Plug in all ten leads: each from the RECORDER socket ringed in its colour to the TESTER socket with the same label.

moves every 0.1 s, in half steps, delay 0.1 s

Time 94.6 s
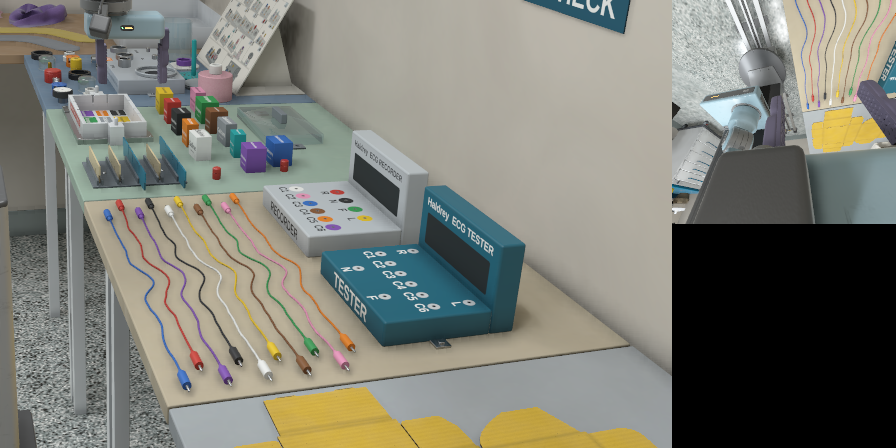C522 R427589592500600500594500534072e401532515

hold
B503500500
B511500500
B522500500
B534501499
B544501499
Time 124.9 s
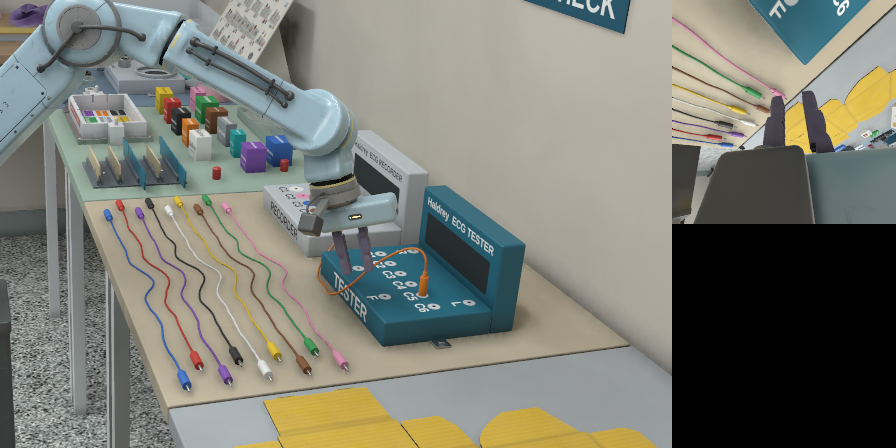C522 R515640557527595483595471488019e424566574

R479518482466482506500
R482520482466480506500
R484520482466482506500
R487522482466482506500
R487524484465482507500
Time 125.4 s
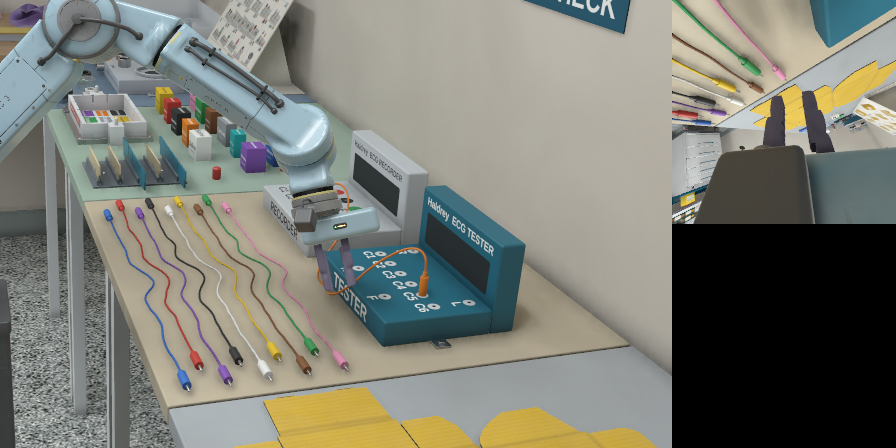C522 R509646551527586457596477515019e422567585

R490526484465482507500
R493526484466482506500
R496526484466482506500
R499526487466482506500
R500526489472484506500
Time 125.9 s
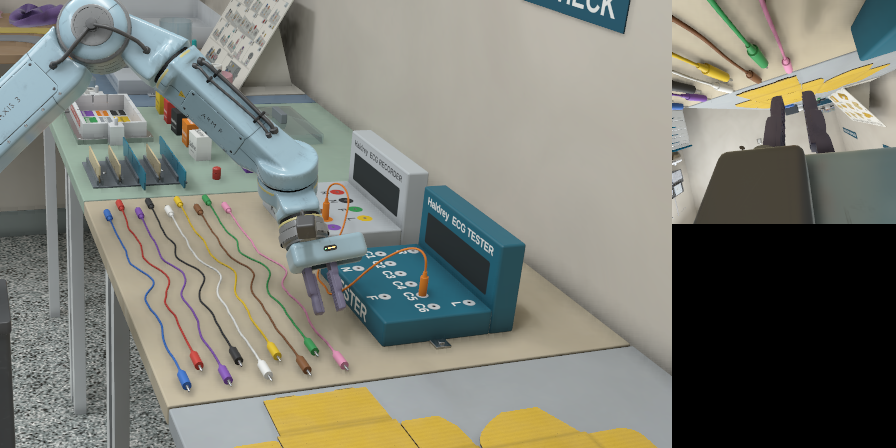C522 R507652547531572438593490535019e423573596

R501524487479488504500
R503522489487494501500
R503518494494498500500
hold
hold
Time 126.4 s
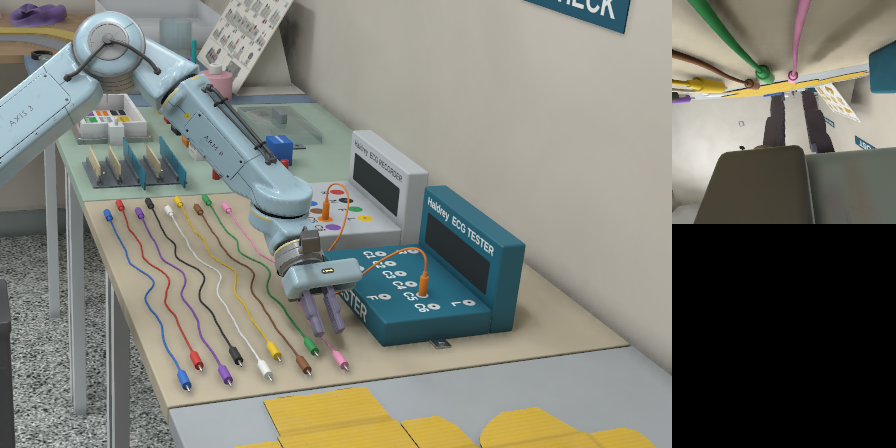C522 R508658545535562430589500545019e426581605

R500500500
hold
hold
R508512489
R517522477
R518524473
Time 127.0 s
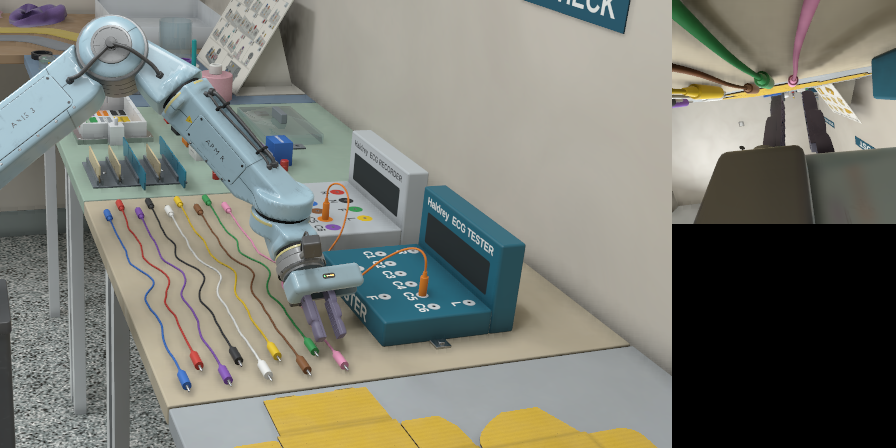C522 R509661542535562430590500544019e428583604

R514520477
R507514484
R504508490
R503500497499500499500
hold
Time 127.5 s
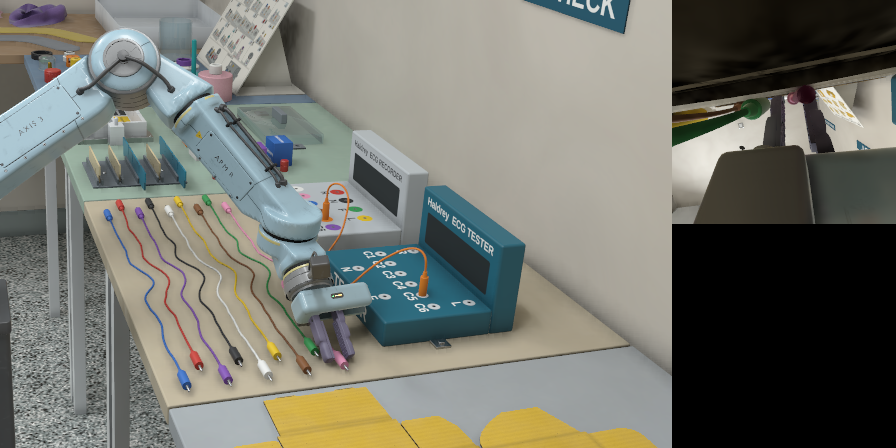C522 R511664538535562429590500544019e432586602

hold
R499500499500500500481
hold
hold
hold
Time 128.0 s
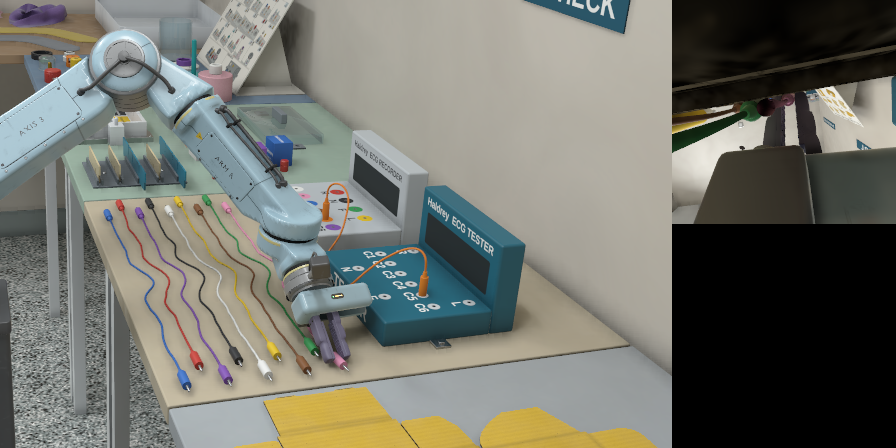C522 R511664538535561429590500544011e431586602

hold
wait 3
R500498503
hold
hold
hold
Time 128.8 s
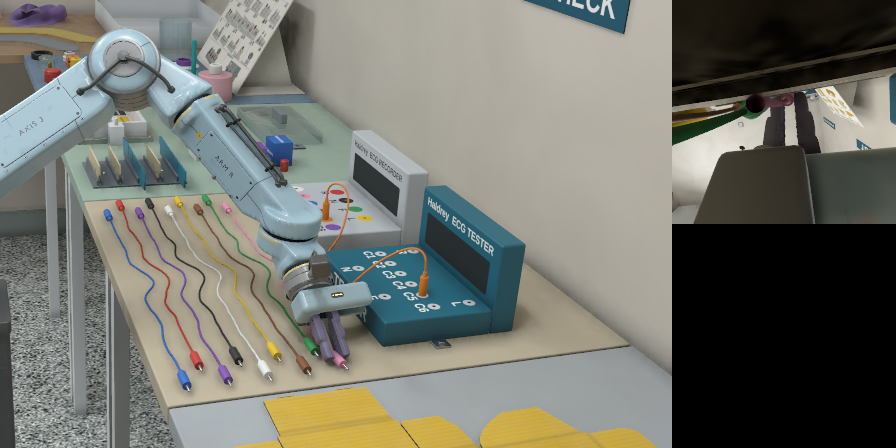C522 R511663539535561429590500544011e431586602

R500478500504504499500
R501454504511510497500
R506432511521516493500
R509422520527520490500
R509426525527522490500
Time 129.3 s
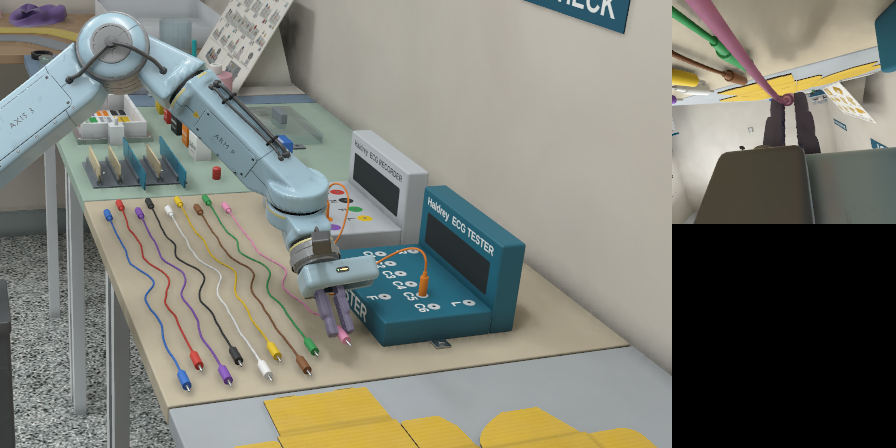C522 R513650541531569434594490534011e427576594

R509434531527522490500
R510444535528522489500
R511446537530522490500
R514450542530522490500
R514454545528522489500
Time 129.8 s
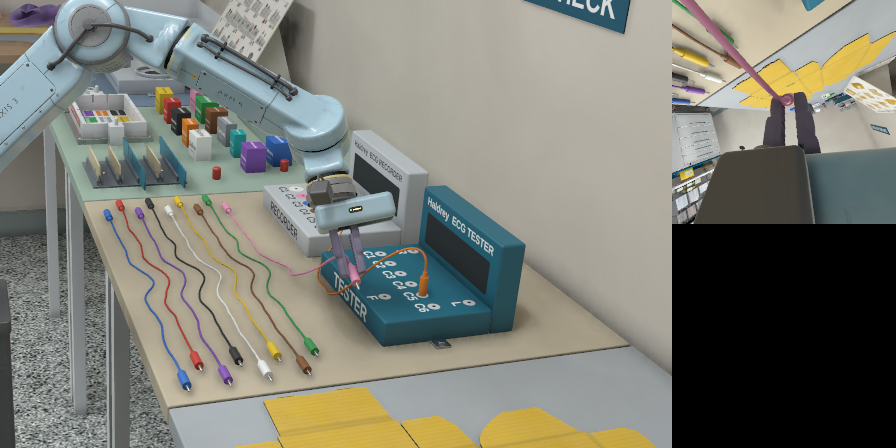C522 R516635551526582448596475509011e424570587

R516456549528524489500
R516460549528522489500
R517466554528522489500
R516468555528522489500
R517474557530522490500
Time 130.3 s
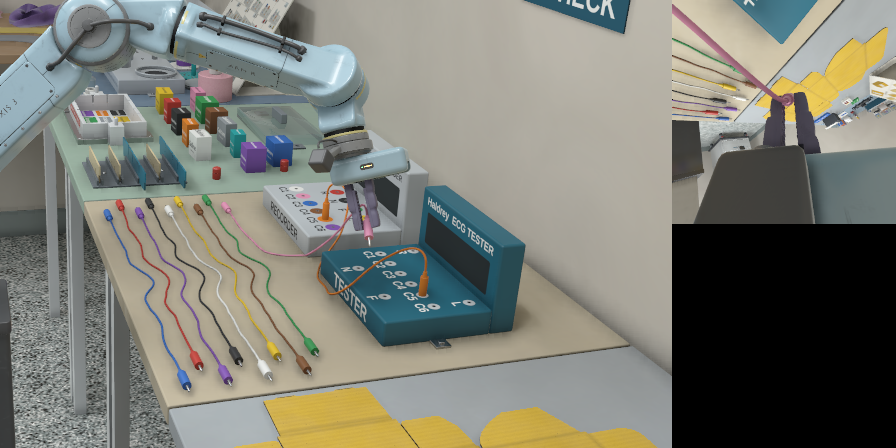C522 R520624565527590466592465481011e425570585

R519476558530522490500
R519480558528522489500
R519488558527522490500
R519490561528522489500
R519494561528522489500
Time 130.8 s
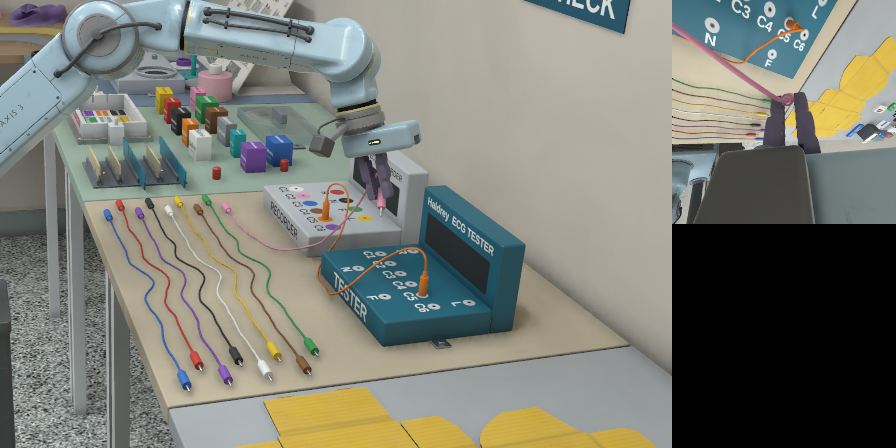C522 R525620581531594484581465453011e428573586

R517498562528522489500
R519504561528522489500
R519510558530522490500
R517516557530522490500
R516526552528522489500e496504521
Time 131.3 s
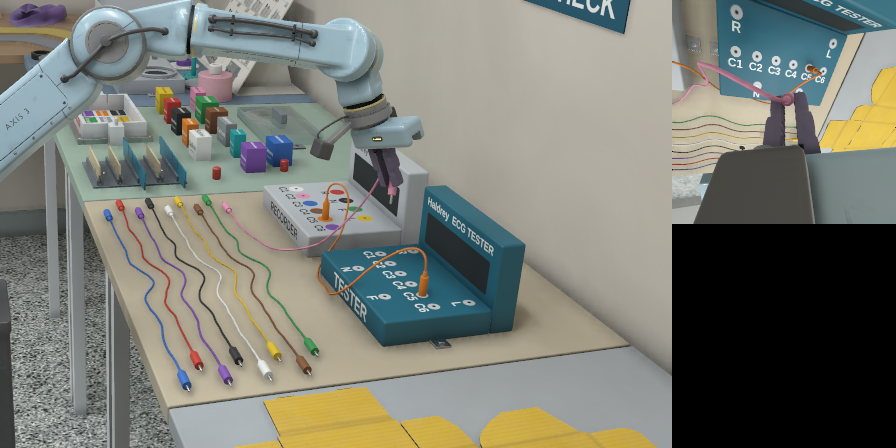C522 R530621597539592502566474429011e429575589

R513536547528522489500
R509548531528522489500
R507556518528522489500
R501560507528522489500
R500562500527522490500
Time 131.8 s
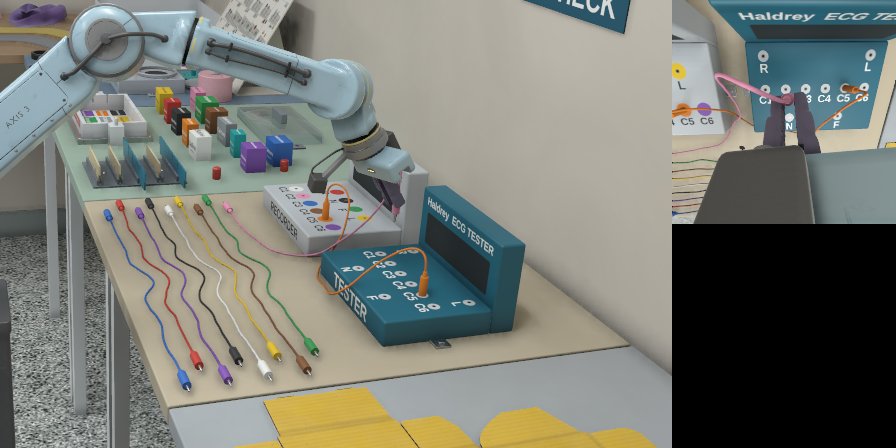C522 R532635605550585516547489412011e427574591

R499554496524520490500
R500548497518516493500
R500534497511508494500
R501522499
R500510500
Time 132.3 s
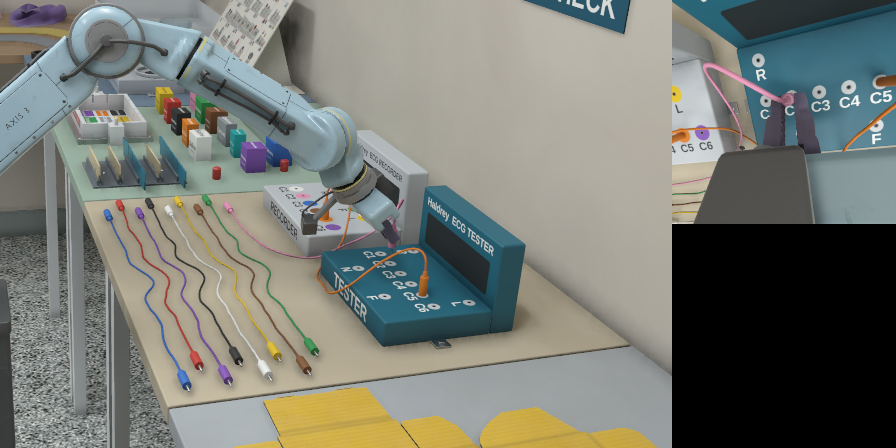C522 R532645604557579522536500407011e427573588

R500504500500500500500
hold
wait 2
R500506500501500501500
R500510500506500503500
R501512499
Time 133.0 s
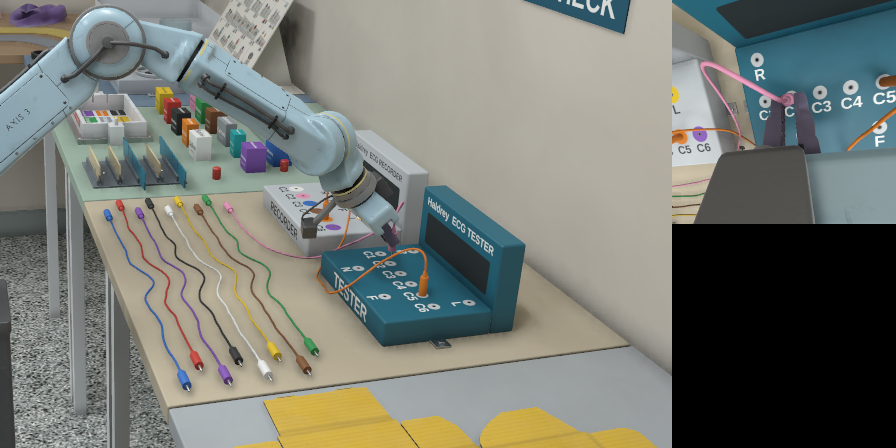C522 R532647604557579522536501407011e429574587

R500510500
R500514500
R500516500
R500520500
R500526500
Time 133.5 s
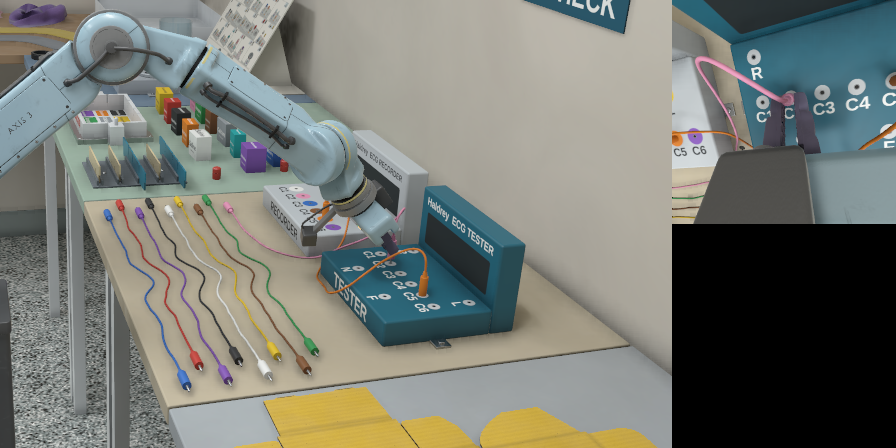C522 R532650604557579524536502407011e430575586

R500528500
R500532500
R500528500
R500524500
R500512500
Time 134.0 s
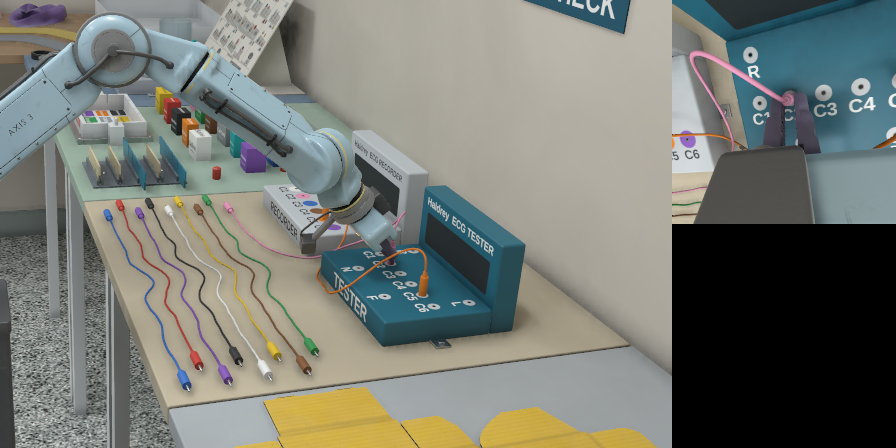C522 R532652604558578524536502407011e430575585

R500500500
R500498500
hold
hold
hold
R500498500500500500510
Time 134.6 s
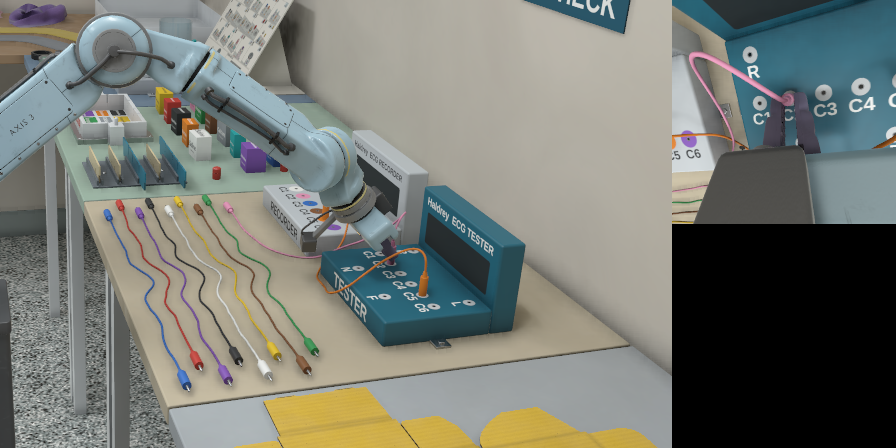C522 R532652604557579524536502407011e430575586

R500498500500500500508
hold
hold
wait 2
R486484500501504504500
R470466502504510513500
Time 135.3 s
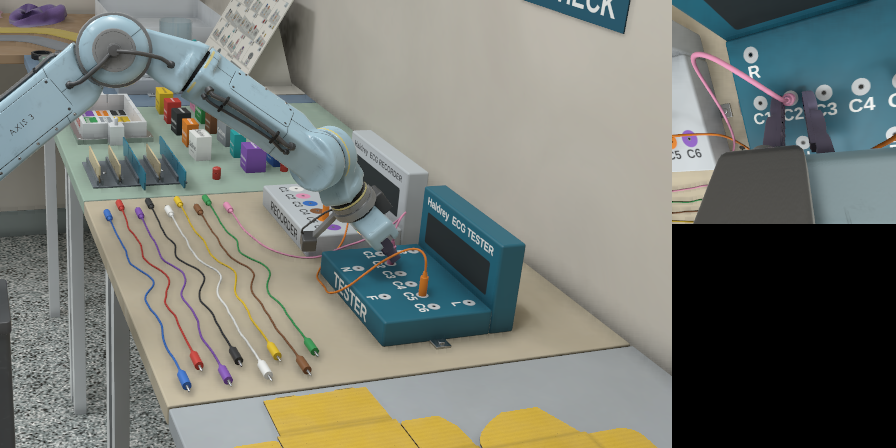C522 R532651604556579524535503407019e429575586

R451454513509516520500
R442458527511520525500
R442466536513522530500
R451476536511522531500
R456486538511522531500
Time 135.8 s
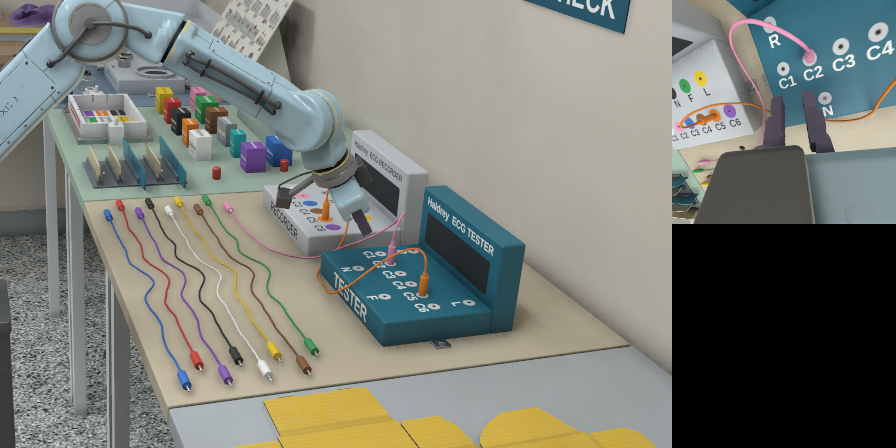C522 R519641610543587523517517403019e420569594

R455490543513522530500
R456494541513522530500
R455494543514522531500
R456498544514522531500
R458498545511522531500
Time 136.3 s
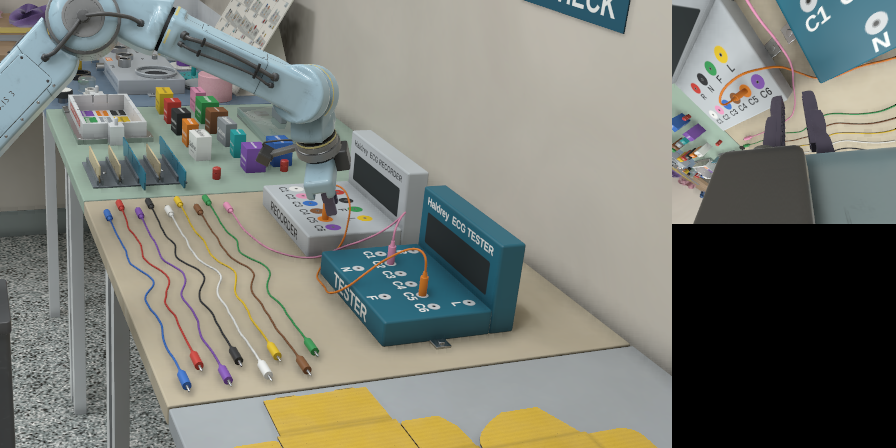C522 R507638621522594527490530405019e417569599

R458500545511522531500
R456502547513522530500
R459504544513522530500
R461506545513522530500
R459508547513522530500
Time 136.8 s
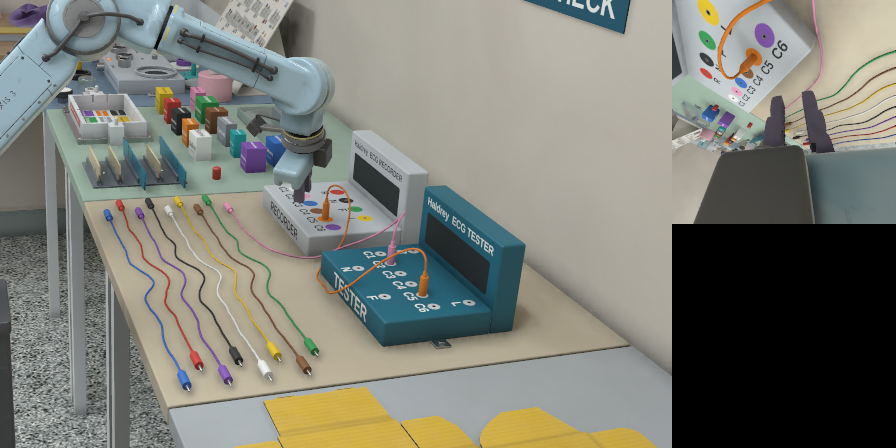C522 R496639633503593535461534414019e416571602

R461508545513522530500
R461510545513522530500
R461512545513522530500
R461512545514522528500
R463516545514522528500
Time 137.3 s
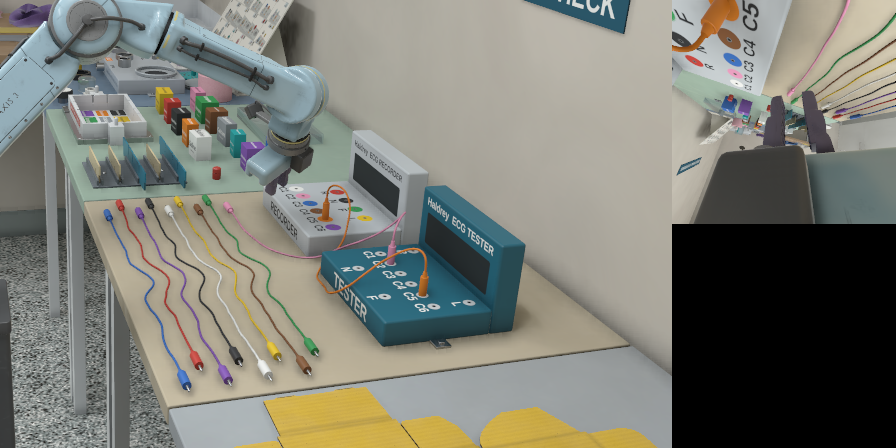C522 R485641646487587548436529429019e415572606

R465518544513520530500
R465522544514522531500
R468524541513522530500
R468528541513522530500
R472532540513522530500
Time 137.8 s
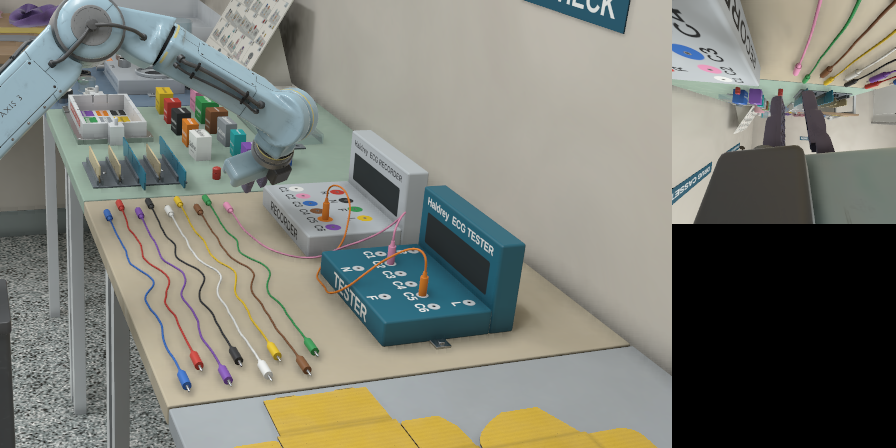C522 R476647657476575562416516448019e416575609

R475536537511522528500e504522521
R480538531510518524500e506524523
R483534526510514518500
R490528516506508511500
R496518510503504506500
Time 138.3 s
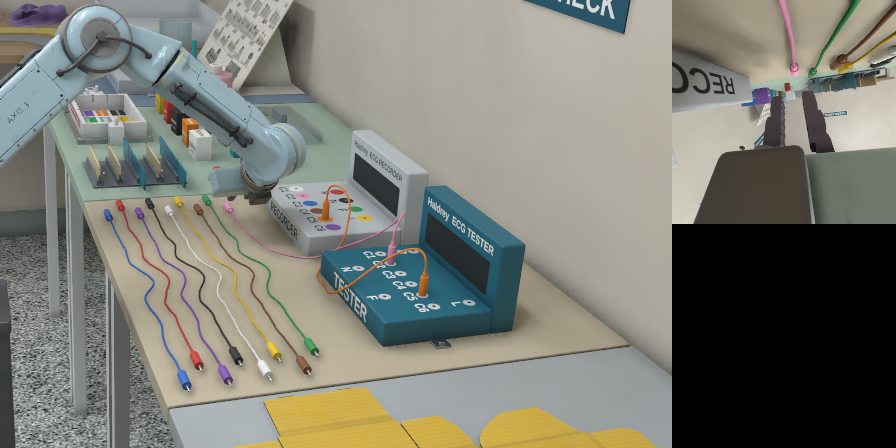C522 R470656666472562573407501464019e417580614

hold
R500502500500500500500
hold
R500500500
hold
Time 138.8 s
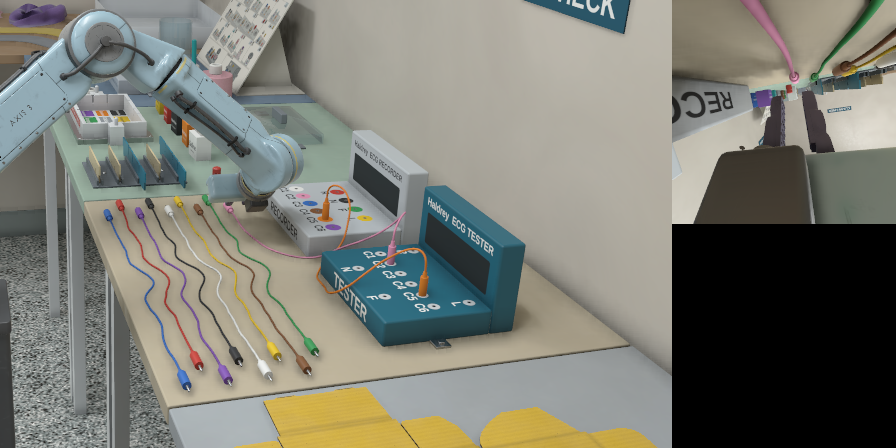C522 R470658667472562574407500464019e418581614

hold
R490512513
R480524526500502500500
R480526528
R489520523
R494514517
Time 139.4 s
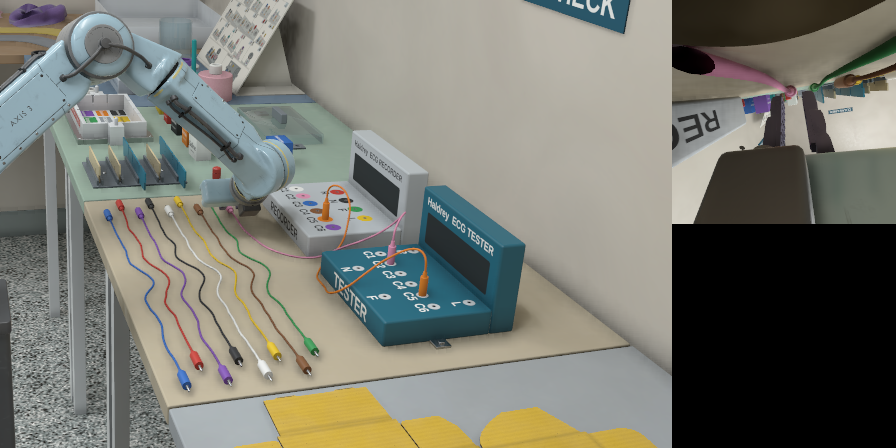C522 R466663672472561574406500465019e416583618

R496508510
hold
R500500500
R501500501500500500481
hold
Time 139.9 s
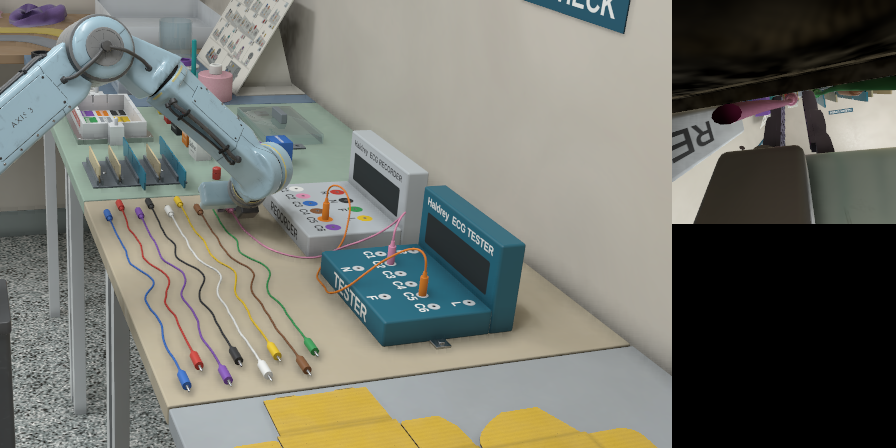C522 R466664673472562574406500465018e416584619

hold
hold
hold
hold
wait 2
R501478499497498494500
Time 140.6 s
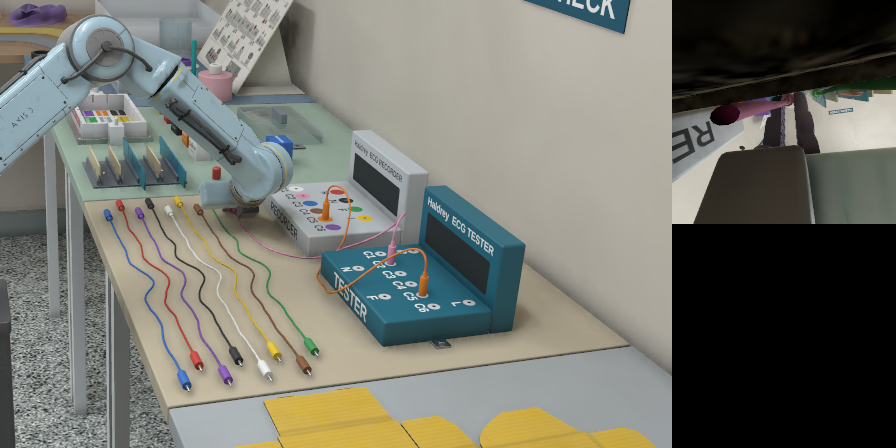C522 R466664673472562574406500465010e416584619

R503452500494492489500
R504428501487486482500
R508420503482484476500
R510424501482482473500
R511434500482480470500
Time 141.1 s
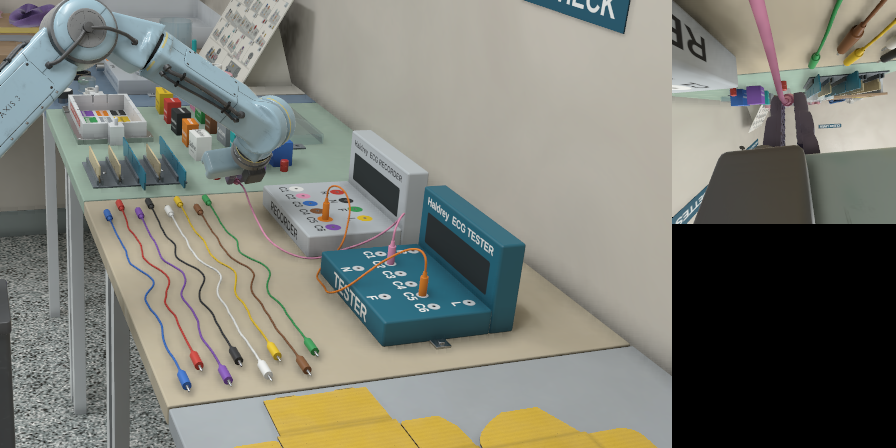C522 R468646674476575562412511453010e409576617

R514444500482482473500
R516444501480482472500
R518444501480480472500
R518444501482480470500
R524448501483480472500
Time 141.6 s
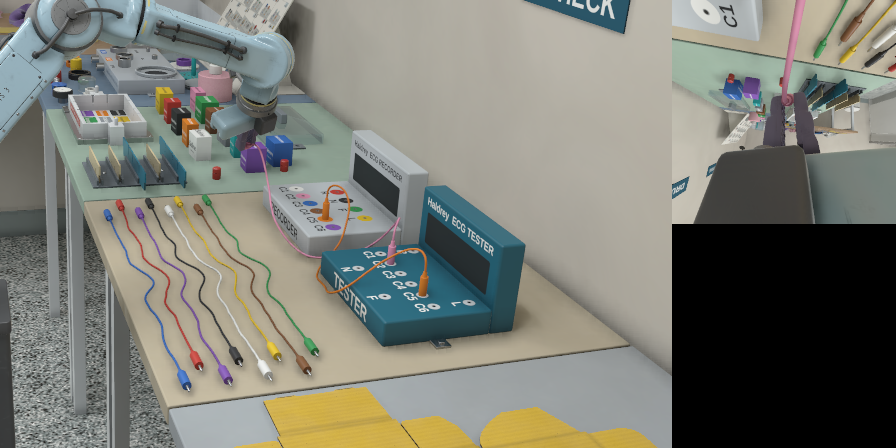C522 R472631674488589544427523435010e404574618

R527452501482482473500
R533456501480482472500
R534462500482480473500
R542472497482480473500
R548482497483482472500
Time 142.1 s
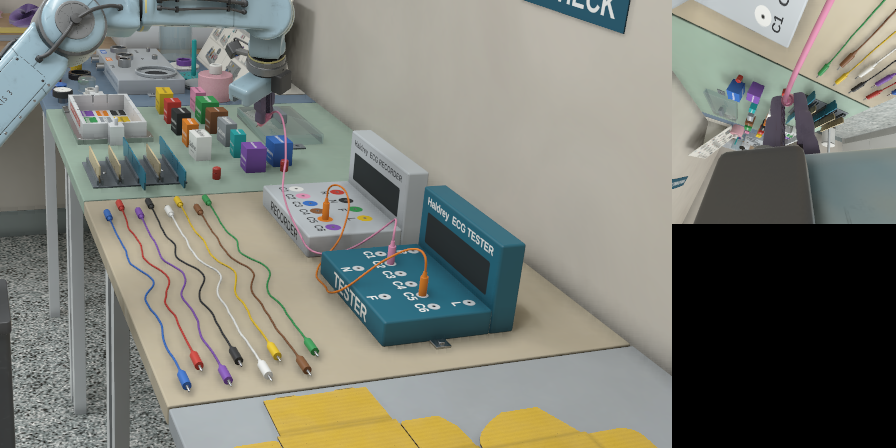C522 R481620673505596527447526419010e407578620

R549494498482482470500
R549504498480480472500
R547516498480480472500
R542526500483482472500
R533534501483482472500
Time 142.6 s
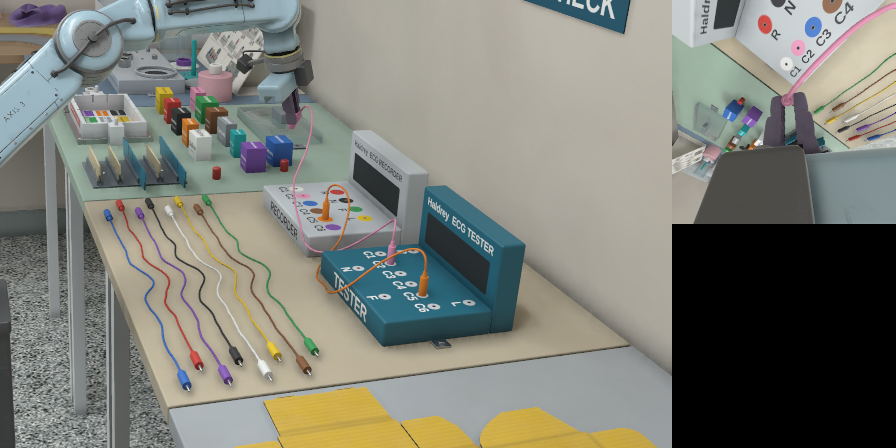C522 R494622673527595513469521407010e411585624

R524544501480480472500
R513548501480482472500
R504552501483482472500
R497554503483482472500
R494554503482482473500
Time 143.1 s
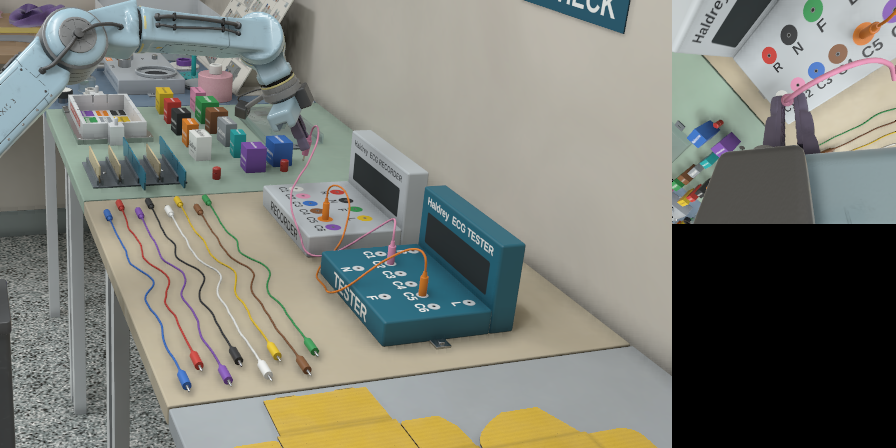C522 R498635673550587504491510401010e401585631

R494554503484484476500
R496548501489488480500
R497534500493492487500
R499522501
hold
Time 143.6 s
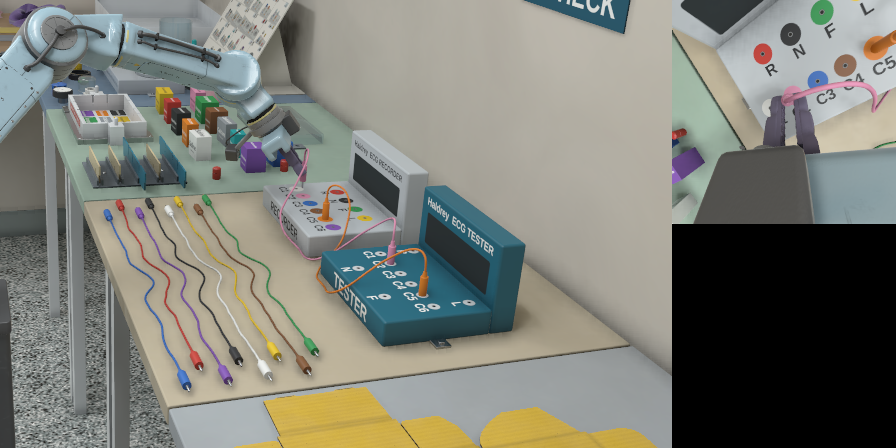C522 R497646674562579501502500400010e394587636

R500504500
hold
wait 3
R501504499497500500500
R503510497
R503512497
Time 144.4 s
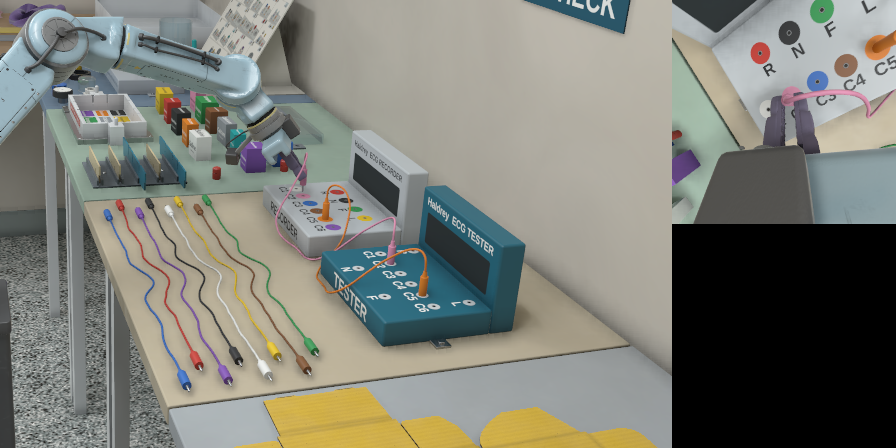C522 R497647673561579500502499400010e395588636

R501510499
R500512500
R500518500
R500520500
R500526500
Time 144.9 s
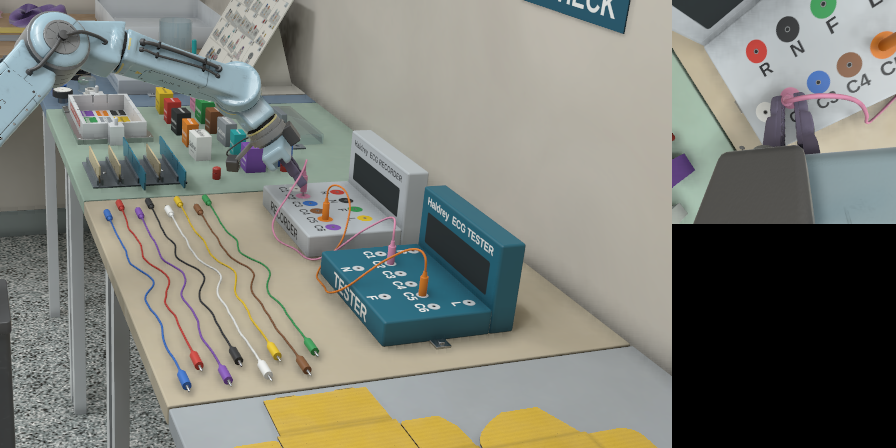C522 R497650673562579501501500400010e395589637

R500526500
R500532500499500501500
R500526500
R500522500
R500512500
